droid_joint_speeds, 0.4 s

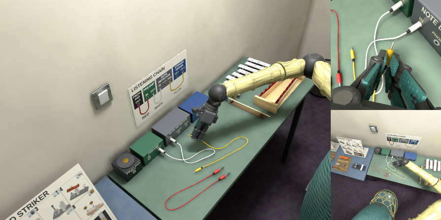R joints 84 49 91 111 -85 -57 21, 721 -60 91, 12 53 -84, 64 -69 -34, 10. Torso joints 574. Camera 143 692 1133, 53 -52 -67, -75 -66 -9

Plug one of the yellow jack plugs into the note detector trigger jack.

[-0.14, 0.13, 0.05, -0.32, 0.47, -0.02, 0.31, 1.00, -0.002]
